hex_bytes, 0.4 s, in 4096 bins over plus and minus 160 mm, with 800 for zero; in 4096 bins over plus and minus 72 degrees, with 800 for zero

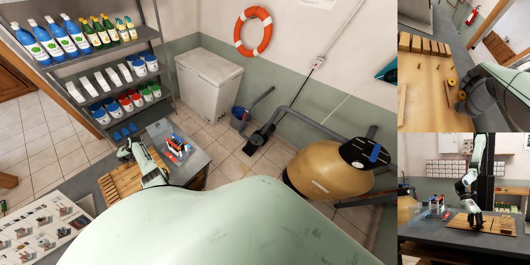R -508 913 399, 0 100 0, -100 0 5, 39, tips 19 27 149, 31 85 150, 8 85 150, -13 49 79. Base. Camera 940, 0 82 58, 100 0 0

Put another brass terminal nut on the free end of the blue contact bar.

800800800800800800C3C7FE85A8007FF7B38008007B3801800800800800800800
